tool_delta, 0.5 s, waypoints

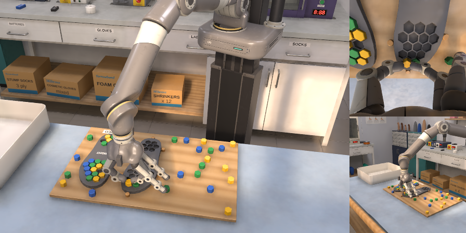R -139 820 831, 4 100 -1, 99 -4 -16, 13, tips 0 -21 158, 30 117 163, 0 15 160, -30 120 162. Base. Camera 862, 1 56 83, 100 -1 0

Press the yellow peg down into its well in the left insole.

R499508491497501500508t500498500i500505496m500507500r500503497 B500500500
